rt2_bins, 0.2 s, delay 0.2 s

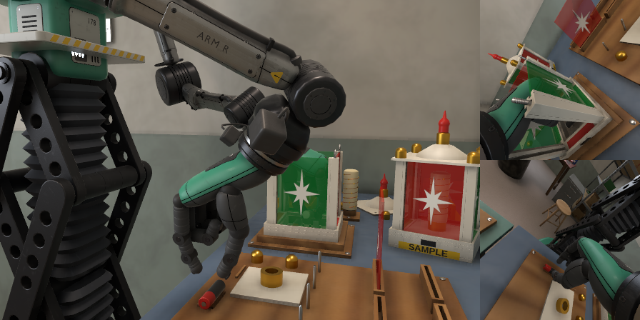R 359 -217 854, -3 9 -100, -100 0 3, 8, tips 15 30 124, 15 63 125, 6 43 74, -10 40 66, -21 39 60. L 433 76 849, 12 20 -97, -98 19 -8, 2, tips 14 -35 124, 16 -60 126, 7 -45 63, -10 -43 57, -22 -41 51. Base. Camera 523 -604 1028, -31 94 -13, 95 31 0

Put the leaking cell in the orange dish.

0 129 129 125 128 128 128 233 128 128 128 128 128 128 128 128 128 128 128 128 128 128 128 128 128 128 128 128 128 255 128 128 128 128 128 128 128 128 128 128 128 128 128 128 128 128 128 128
